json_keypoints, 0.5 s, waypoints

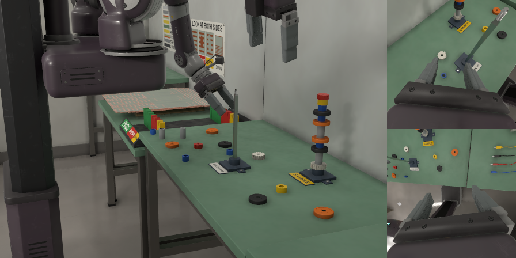R 324 -256 438, 23 23 -95, 17 -97 -19, 94. L 496 313 175, 44 -54 -72, -84 -53 -12, 62. Base. Camera -171 -1098 543, 35 90 -27, 93 -36 -1
{"right": {"points": [296.2, -283.1, 552.0, 314.0, -200.5, 449.5, 333.3, -310.6, 427.4]}, "left": {"points": [442.6, 377.6, 261.0, 461.5, 291.5, 169.9, 530.0, 335.2, 179.6]}, "base": [0.0, 0.0, 0.000]}

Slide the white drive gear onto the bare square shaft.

{"right": {"points": [296.2, -283.7, 551.8, 313.9, -200.9, 449.4, 333.3, -311.0, 427.2]}, "left": {"points": [520.2, 322.9, 170.8, 573.1, 241.6, 89.2, 616.8, 310.7, 89.7]}, "base": [0.0, 0.1, 0.000]}
